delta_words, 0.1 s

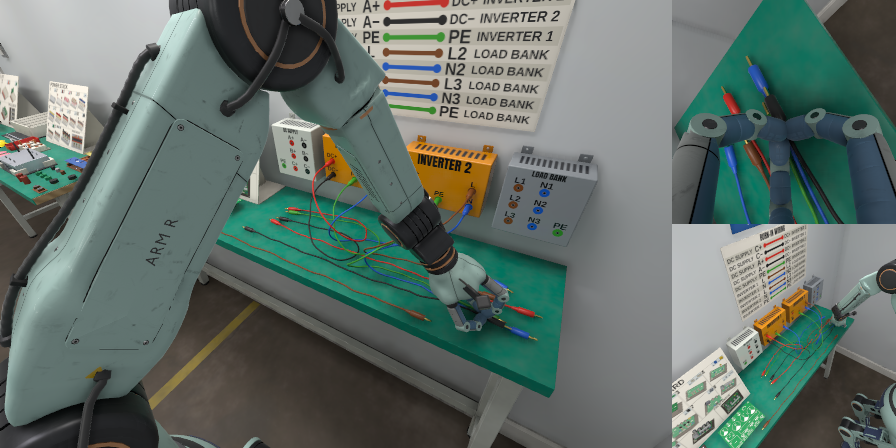R 244 493 373, 59 79 -16, -77 61 20, 0, tips 0 -5 131, 6 5 133, -12 2 132. Camera 519, -4 58 81, 100 6 0

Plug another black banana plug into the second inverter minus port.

R up 9 near 1 open 2t500512491i482488483m518494485
